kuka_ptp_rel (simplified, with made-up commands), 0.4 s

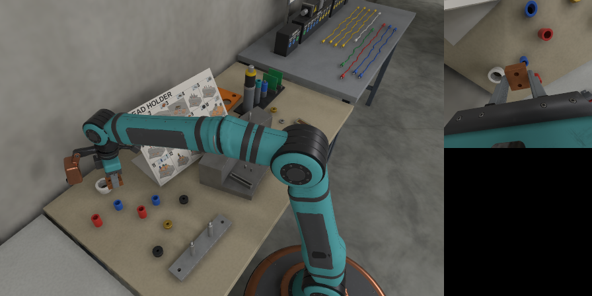R joints -51 14 88 4 74 -46, 517 599 132, -1 10 -99, -99 -11 0, 40. Base. Camera -211 488 949, 65 -24 -72, -35 -94 1

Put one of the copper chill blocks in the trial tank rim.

PTP_REL {A1 2.12, A2 -7.61, A3 8.64, A4 -2.96, A5 -2.28, A6 32.65}
GRIP(29.6)
